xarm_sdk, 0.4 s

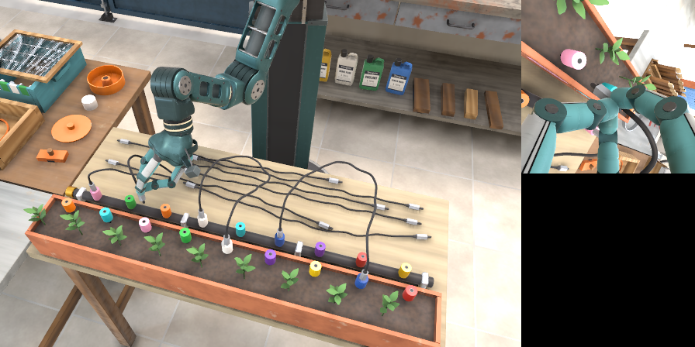R 526 -333 212, 42 -57 -70, -11 -80 59, 0, tips 0 2 144, 10 6 152, -10 6 151. Base. Camera 1106 -78 982, -63 0 -78, 0 100 0
arm.set_servo_cartesian([526.2, -332.6, 212.1, 140.1, -23.4, 10.7])
arm.set_gripper_position(0)
arm.move_thumb(0.0, 1.7, 144.3)
arm.move_index(9.9, 5.7, 151.8)
arm.move_middle(-9.7, 5.6, 151.3)
base.move(0.0, 0.0, 0.0)

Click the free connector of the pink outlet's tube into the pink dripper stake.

arm.set_servo_cartesian([554.4, -334.8, 184.6, 137.7, -12.5, 20.7])
arm.set_gripper_position(315)
arm.move_thumb(0.0, 26.1, 121.8)
arm.move_index(-34.5, -20.3, 97.2)
arm.move_middle(33.9, -19.4, 97.7)
